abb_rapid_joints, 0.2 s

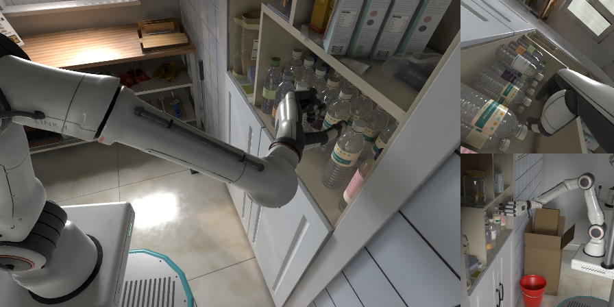R joints 1 14 113 -49 -74 -19, 734 205 221, 94 33 -4, -33 94 0, 33, tips 22 29 177, 21 104 178, 9 62 105, -14 57 94, -30 55 84. Torso joints 479. Base. Camera 440 -268 613, 7 68 -73, 100 -10 1
MoveAbsJ [0.7,14.1,112.7,-49.3,-74.2,-18.9], vmax, fine, tool0;
g_MoveTo 33.1;
Set_thumb [21.6,28.6,176.5];
Set_index [21.4,104.1,178.0];
Set_middle [9.3,61.8,104.9];
Set_ring [-13.9,56.9,93.8];
Set_little [-30.3,55.5,84.3];
Set_torso [479.2];
Set_base [0.0,0.0,0.0];

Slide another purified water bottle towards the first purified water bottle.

MoveAbsJ [5.5,14.5,112.1,-51.2,-77.9,-16.1], vmax, fine, tool0;
g_MoveTo 32.9;
Set_thumb [21.7,28.4,176.5];
Set_index [21.2,103.7,177.9];
Set_middle [9.3,61.9,105.1];
Set_ring [-13.9,57.0,93.9];
Set_little [-29.7,55.1,84.4];
Set_base [0.2,0.0,0.0];
